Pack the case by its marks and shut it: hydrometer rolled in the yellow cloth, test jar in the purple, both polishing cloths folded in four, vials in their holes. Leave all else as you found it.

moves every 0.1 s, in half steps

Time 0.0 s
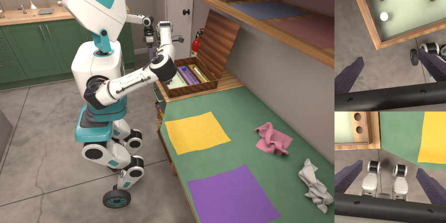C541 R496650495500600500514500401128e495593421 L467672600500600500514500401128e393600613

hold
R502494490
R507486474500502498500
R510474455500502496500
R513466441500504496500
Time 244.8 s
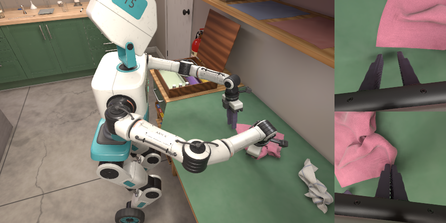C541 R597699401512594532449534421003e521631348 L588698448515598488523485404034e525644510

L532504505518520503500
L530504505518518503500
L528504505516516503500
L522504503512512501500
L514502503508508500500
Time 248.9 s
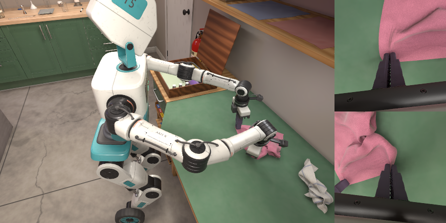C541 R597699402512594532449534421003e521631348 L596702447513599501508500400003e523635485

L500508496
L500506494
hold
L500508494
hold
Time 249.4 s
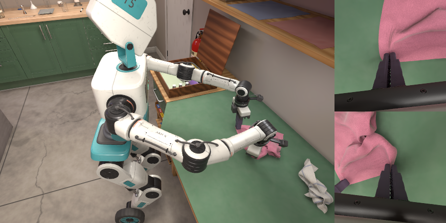C541 R597699402512594532449534421003e521631348 L596702447513599502508501400003e523634483

hold
hold
hold
L500506494
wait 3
L498490496498500502500
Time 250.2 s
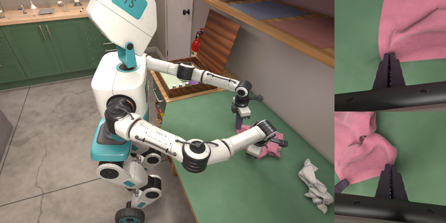C541 R597699401512594532449534421003e521631348 L596702447513599501508500400003e523634483

L496482494
L498486496498500500500
hold
hold
hold
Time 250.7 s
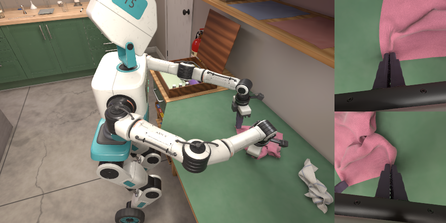C541 R597699401512594532449534421003e521631348 L596699446512599500508499400003e523633484

R490488502498494498500 L490488500496500500500
R482476507496488496500 L480476505492500498500
R476470509494484494500 L472472511490500496500
R474470507492484494500 L468470509490502496500
R474468507494482494500 L466466506490502498500
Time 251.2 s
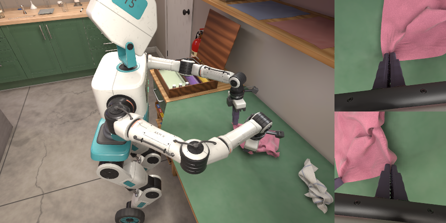C541 R592692403513595529461532414003e519628345 L590693448515599493507492401003e526638502

R474466509494482494500 L466464506488500499500
R472466507494482494500 L468466509488500497500
R472466509494482494500 L468466509490502496500
R472466511494482494500 L466464508490502498500
R470464511492484494500 L464462510488502499500
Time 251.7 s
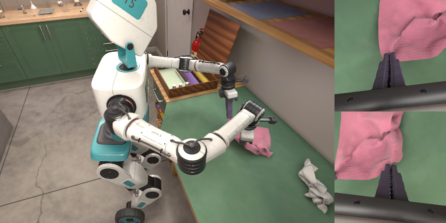C541 R585684405514596526477529407003e517623341 L581684450518597483506482402003e525641517

R465460516494484496500 L459460516490500498500e492500548
R459456522496484498500 L451458520496496502500e494490540
R453454524498484502500 L445454523498492504500e495486532
R449452526500486504500 L439452527500492506500e494482534
R449450530500486502500 L437450529500494506500e492466542
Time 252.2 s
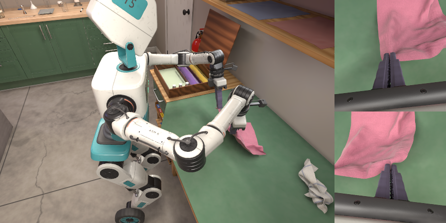C541 R572670412511596525492526404003e515617340 L566670456518596480511477403003e523639529

R447452530498486502500 L437450527500494504500e490450547
R447450530498486504500 L437450529500492504500e488442545
R447450530498486504500e502486508 L437450529500492506500e484436545
R449452530498486502500e500474510 L439452527500494506500e480434543
R451454528500484502500e499468512 L441452525498494506500e482448537
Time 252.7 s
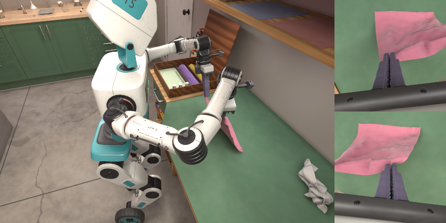C541 R558657420507597524505524403003e515611342 L549657463517597480518478404003e518623542

R455454528500486504500 L445454525498494506500e479456531
R461458526498490506500 L451456524498494506500e479456525
R463460524498494506500 L457458522498494508500e481466523
R465460524498494506500 L459462522498496508500e483470517
R467460524498494504500 L461462520500496506500e477460521
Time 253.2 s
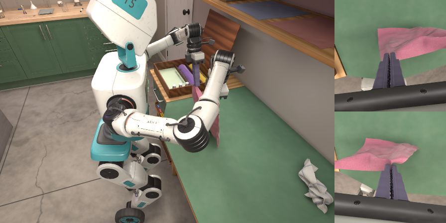C541 R548646426501597523511523403003e516604346 L537646469513597480524477406003e513613549

R469462521498494504500 L461460522500496506500e475460521
R467462522500494506500 L461460520498496506500
R469462523500492506500 L463462520498496506500
R469462523498492506500 L463464522498496506500e473470519
R467462524498494506500 L461462520498496506500e469466521
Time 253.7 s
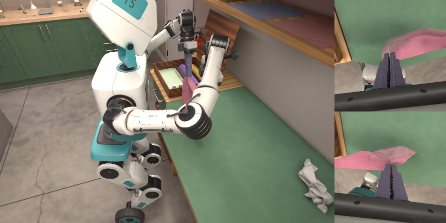C541 R538634433494597522517522404003e517598353 L525634475508597479530477407002e506604554

R473472517498496504500 L469470515e479478513
R488488507 L486486507500498502500
hold
L502500500500500502500
hold
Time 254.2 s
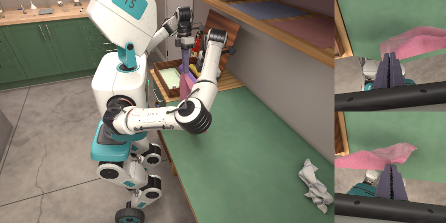C541 R536632434493598521518522404003e517595355 L522631477507597479531477408002e503601556

hold
hold
hold
hold
hold
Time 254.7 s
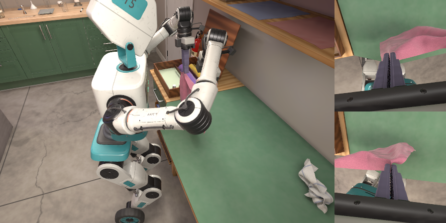C541 R536632435493597521518522404003e517595355 L522631477507597479531478408002e503601556

hold
hold
hold
hold
hold
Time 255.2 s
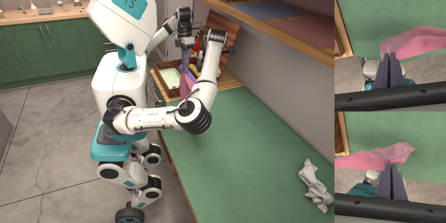C541 R536632435493597521518522404003e517595355 L522631477507597479531478408002e503601556

hold
hold
hold
hold
hold
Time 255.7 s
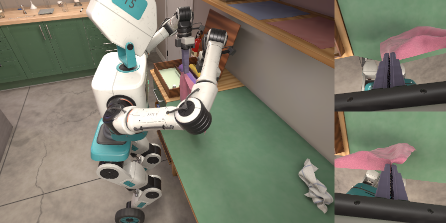C541 R536632435493597521518522404003e517595355 L522631477507597479531478408002e503601556

hold
hold
hold
hold
hold
R502518502502496498500 L504510500
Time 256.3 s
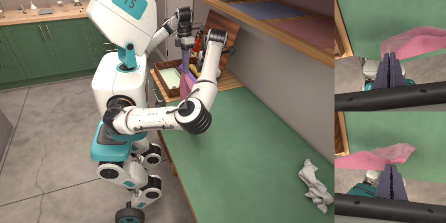C541 R536632435493597521518522404003e517595355 L522631477507597479531477408002e503601556

R502536504502494498500 L508520502
R502544502500494498500 L512524503
R502544502500492498500 L512524503
R506542504502492498500 L512524503
R512540505502494500500 L516524505
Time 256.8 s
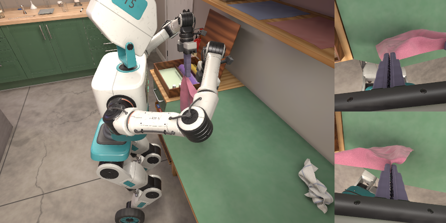C541 R537644436493597522525523406003e519601353 L526638478507597479531478408002e504605557

R520536507500496498500 L524526507502500498500
R529530511500498496500 L533526511502500496500
R535526512502500496500e509506512 L537526512502500496500
R539526514502500496500 L541526514
R541526512502500496500 L541528514500500496500
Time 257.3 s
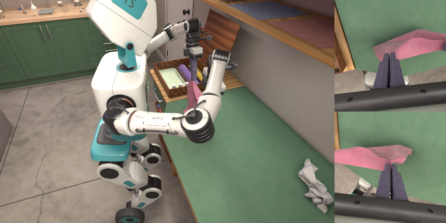C541 R545651438495597522527523406003e522605356 L534645481509598480530478407002e504610559

R541526512 L541528514
R539524514502500496500 L541526512502498496500
R541524512 L541526512502498494500
R541524512502500496500 L541528512
R541526514502502494500 L541528514502500496500
